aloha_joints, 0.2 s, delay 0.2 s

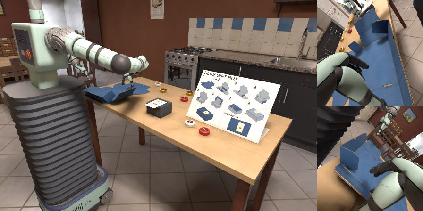R joints 29 70 -39 104 133 -74 -51, 377 -256 143, -1 12 -99, -4 99 12, 81, tips 13 -9 103, 17 87 105, 3 89 105. L joints 4 45 -26 140 73 -88 20, 281 145 131, 0 0 -100, -51 86 0, 60, tips 13 10 103, 13 -88 104, 5 -37 63. Torso joints 328. Base. Camera -392 -1217 545, 68 61 -41, 67 -74 1
[0.070, 0.787, -0.445, 2.443, 1.278, -1.534, 0.345, 0.74, 0.013, 0.010, 0.103, 0.013, -0.088, 0.104, 0.005, -0.037, 0.063, 0.505, 1.225, -0.678, 1.815, 2.317, -1.284, -0.887, 1.00, 0.013, -0.009, 0.103, 0.017, 0.087, 0.105, 0.003, 0.089, 0.105, 0.328, 0.000, 0.000, 0.000]

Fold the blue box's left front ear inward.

[-0.033, 0.737, -0.452, 2.468, 1.102, -1.525, 0.437, 0.34, 0.013, -0.003, 0.098, 0.013, -0.069, 0.091, 0.005, -0.037, 0.064, 0.634, 1.085, -0.811, 1.946, 1.960, -1.117, -0.502, 0.87, 0.013, -0.002, 0.105, 0.017, 0.083, 0.106, 0.003, 0.081, 0.105, 0.328, 0.000, 0.000, 0.000]
